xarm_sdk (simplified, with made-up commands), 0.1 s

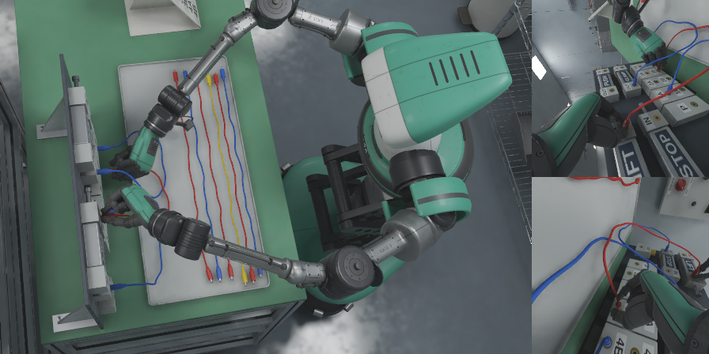R 759 -48 53, 85 -1 -53, 1 100 0, 8, tips 15 30 124, 15 64 126, 6 43 74, -10 40 66, -21 39 59. L 781 133 263, 84 -3 -54, 3 100 0, 0, tips 14 -39 124, 17 -57 126, 7 -45 63, -10 -43 56, -22 -42 51. Base. Camera 720 570 1592, -19 -33 -93, -97 20 13
right.set_servo_cartesian([758.8, -47.7, 52.9, 179.7, 58.2, 179.2])
right.set_gripper_position(73)
right.move_thumb(15.0, 30.2, 124.3)
right.move_index(15.1, 63.8, 125.7)
right.move_middle(6.1, 43.1, 74.2)
right.move_ring(-9.6, 40.5, 65.9)
right.move_little(-20.9, 38.9, 59.5)
left.set_servo_cartesian([781.4, 132.5, 262.7, -179.5, 57.1, 178.7])
left.set_gripper_position(0)
left.move_thumb(14.3, -38.7, 123.7)
left.move_index(16.7, -56.7, 125.6)
left.move_middle(6.8, -44.8, 63.2)
left.move_ring(-9.8, -43.0, 56.2)
left.move_little(-21.7, -42.0, 50.8)
base.move(0.0, 0.0, 0.0)

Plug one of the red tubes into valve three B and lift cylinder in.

right.set_servo_cartesian([760.9, -46.6, 50.6, 179.7, 58.0, 179.3])
right.set_gripper_position(71)
right.move_thumb(15.1, 30.3, 124.3)
right.move_index(14.9, 63.5, 125.7)
right.move_middle(5.9, 43.4, 73.8)
right.move_ring(-9.6, 40.5, 66.0)
right.move_little(-21.5, 39.7, 58.6)
left.set_servo_cartesian([787.6, 135.2, 256.3, -179.8, 56.9, 178.8])
left.move_thumb(15.5, -49.4, 120.1)
left.move_index(18.5, -43.7, 121.0)
left.move_middle(6.7, -44.7, 63.6)
left.move_ring(-9.9, -43.1, 56.1)
left.move_little(-21.3, -42.0, 50.7)
base.move(0.1, 0.0, 0.0)
